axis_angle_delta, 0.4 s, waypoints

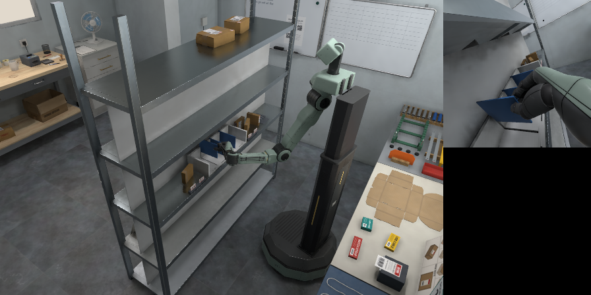R 546 404 160, 89 12 -45, 15 -99 3, 0, tips 19 47 149, 30 66 150, 8 65 149, -13 52 67. Base. Camera -730 1636 1440, 57 -57 -58, -70 -71 1

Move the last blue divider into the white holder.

position: 0.1 -0.2 -5.2; rotation: 0.21 -0.94 0.26 1.6; thumb: 0.0 1.5 -0.5; index: -0.1 -0.8 -0.3; middle: 0.0 -0.8 -0.4; ring: 0.0 -0.1 0.1
